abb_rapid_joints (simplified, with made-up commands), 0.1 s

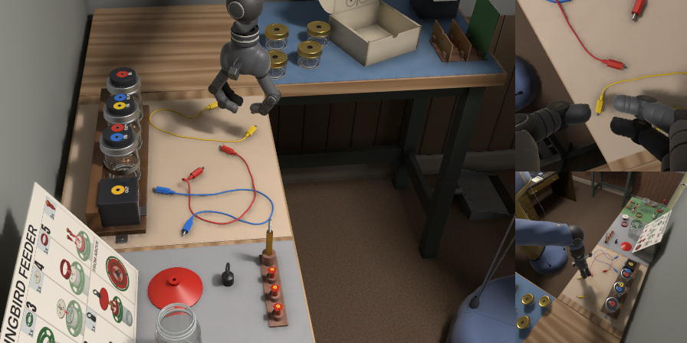R joints 95 58 -118 93 -66 1 173, 746 -511 93, 0 0 -100, 67 -75 0, 24, tips 0 -24 158, 15 23 160, -15 23 160. Torso joints 835. Camera 1262 559 953, -34 -67 -66, -89 45 1
MoveAbsJ [94.8,57.7,-118.0,92.9,-66.1,1.3,173.0], v10, fine, tool0;
g_MoveTo 23.7;
Set_thumb [0.0,-23.6,158.2];
Set_index [15.2,22.5,159.8];
Set_middle [-15.2,22.5,159.8];
Set_torso [835.3];

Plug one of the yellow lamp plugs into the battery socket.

MoveAbsJ [92.7,57.6,-117.8,91.9,-64.1,0.2,172.3], v200, fine, tool0;
g_MoveTo 23.9;
Set_thumb [0.0,-23.5,158.3];
Set_index [15.2,22.9,159.8];
Set_middle [-15.2,22.9,159.8];
